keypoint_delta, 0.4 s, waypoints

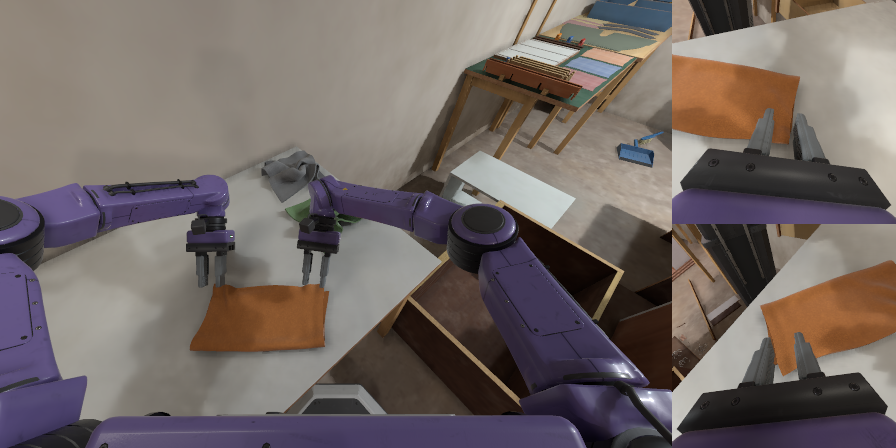R -52 556 267, -13 63 -77, -99 0 16, 30. L -298 556 265, 1 62 -78, -100 0 -1, 30. Base. Head 0 52. Camera 1426, 0 78 62, 100 0 0

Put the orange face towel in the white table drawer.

R500492500498499500498499501 L500492500500500499500500499 B500500500 E500500
